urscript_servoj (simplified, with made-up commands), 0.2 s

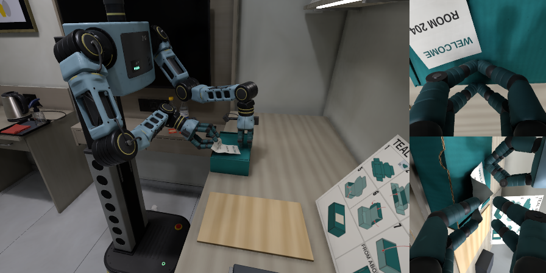R joints 24 24 -88 115 143 91 -91, 389 -23 960, 88 -3 -48, 48 -2 88, 16, tips 18 -4 129, 19 28 131, -19 28 131, -19 -7 131. L joints 33 -11 -24 68 4 -100 -65, 518 32 934, 5 -1 -100, 5 100 -1, 0, tips 19 5 130, 19 -5 130, -19 -5 131, -19 5 131. Torso joints 833. Base. Camera 546 -779 1389, -21 86 -46, 97 23 -2
right: servoj([0.4188, 0.4186, -1.5357, 2.0043, 2.5010, 1.5898, -1.5844])
right: rq_move(219)
right: set_thumb([0.018, -0.004, 0.129])
right: set_index([0.019, 0.028, 0.131])
right: set_middle([-0.019, 0.028, 0.131])
right: set_ring([-0.019, -0.007, 0.131])
left: servoj([0.5842, -0.1960, -0.4252, 1.1891, 0.0678, -1.7468, -1.1424])
left: rq_move(255)
left: set_thumb([0.019, 0.005, 0.130])
left: set_index([0.019, -0.005, 0.130])
left: set_middle([-0.019, -0.005, 0.131])
left: set_ring([-0.019, 0.005, 0.131])
set_torso([0.833])
set_base([0.000, 0.000, 0.0000])

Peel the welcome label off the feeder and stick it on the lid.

right: servoj([0.4127, 0.6237, -1.5202, 2.1947, 2.5291, 1.5915, -1.5847])
right: rq_move(217)
right: set_thumb([0.019, -0.006, 0.130])
right: set_ring([-0.019, -0.005, 0.129])
left: servoj([0.5814, -0.1920, -0.4256, 1.1615, 0.0666, -1.7195, -1.1452])
left: set_thumb([0.019, -0.009, 0.123])
left: set_index([0.019, 0.018, 0.117])
left: set_middle([-0.019, 0.019, 0.117])
left: set_ring([-0.019, -0.019, 0.117])
set_torso([0.832])
set_base([0.000, 0.000, -0.0001])
